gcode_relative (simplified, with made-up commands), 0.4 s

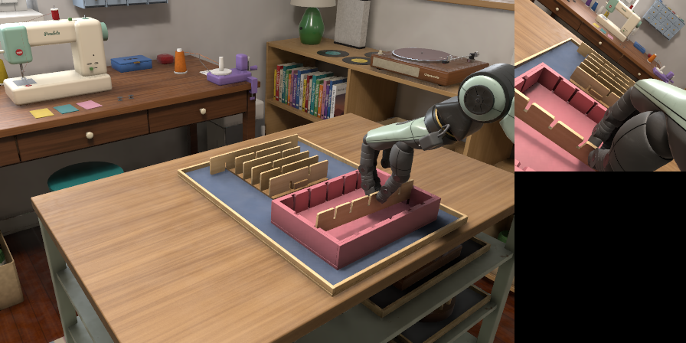R 509 -30 933, 11 -1 -99, 98 -18 11, 0, tips 19 47 148, 28 64 150, 6 64 150, -14 52 67. Base. Camera 162 653 1330, 61 -65 -44, -72 -69 2

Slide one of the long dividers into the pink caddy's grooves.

G91 G1 X0.3 Y0.3 Z-19.7 A-0.3 B-0.3 C0.1 S0.0
